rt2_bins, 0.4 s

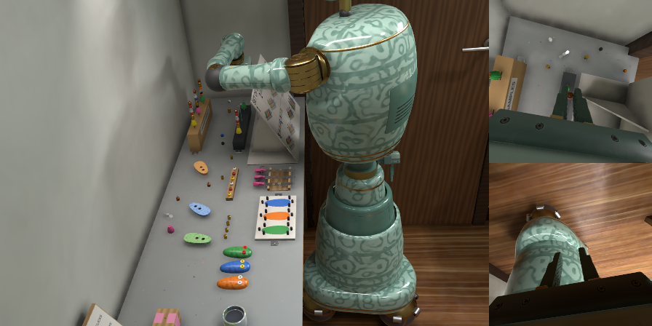R 53 -325 470, -23 30 -93, -80 -60 1, 30. L 565 1 975, 21 -30 -93, -82 -58 0, 11. Base. Camera -776 1351 1866, 59 -58 -56, -75 -66 -11

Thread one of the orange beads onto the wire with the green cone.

0 128 128 128 128 128 128 185 128 128 125 128 128 128 255 128 128 128
